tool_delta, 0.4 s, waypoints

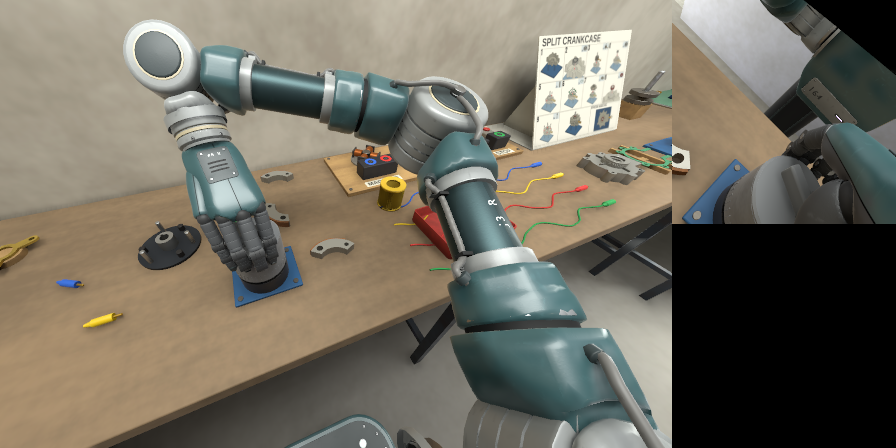R -118 261 229, -1 100 -1, 53 0 -85, 72, tips 13 5 124, 21 91 125, 4 93 125, -13 87 122, -27 87 109. Base. Head -20 45. Camera 352, 0 71 71, 100 0 0

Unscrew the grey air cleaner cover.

R498498500498502405485t505541492i499474498m501486499r501494500 B500500500
